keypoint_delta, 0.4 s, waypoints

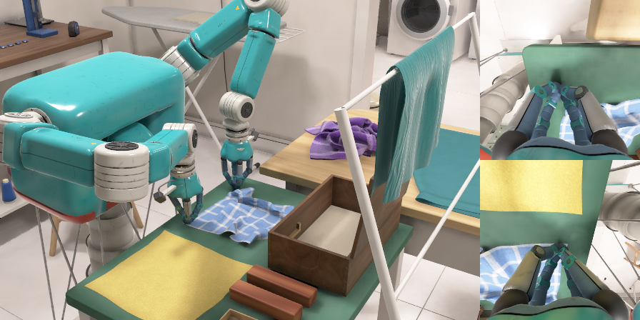R -134 721 1169, 3 100 4, -20 -4 98, 0, tips 0 -6 124, 3 0 127, 0 6 127, -5 0 123. L -17 722 1349, -1 100 -3, 98 2 21, 0, tips 0 4 123, 8 0 125, 0 -6 124, -8 0 125. Base. Camera 737, -1 44 90, 100 1 0

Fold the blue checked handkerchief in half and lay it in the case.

R508473499497500497497501497t500523483i461500470m500462469r531500474 L508472490501500500501500500t500497498i492500496m500508496r509500495 B500500500
